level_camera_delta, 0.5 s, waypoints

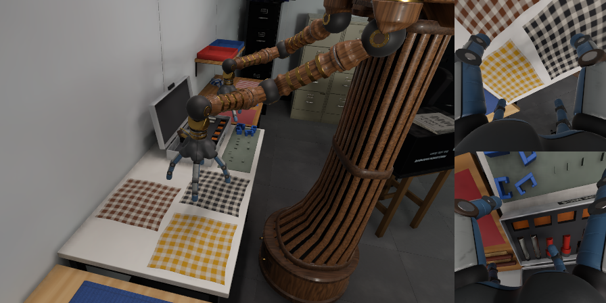R 36 693 1563, 0 100 0, -93 0 -36, 145, tips 0 -86 179, 146 0 157, 0 79 179, -146 0 157. L -72 640 830, 0 100 0, 2 0 100, 195, tips 0 110 179, 110 0 179, 0 -110 179, -110 0 179. Base. Camera 1640, 3 53 85, 100 -6 0

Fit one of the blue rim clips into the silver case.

R517502496500503501464t500516500i499500500m500477500r500500500 L500500500500500500500 B500500500
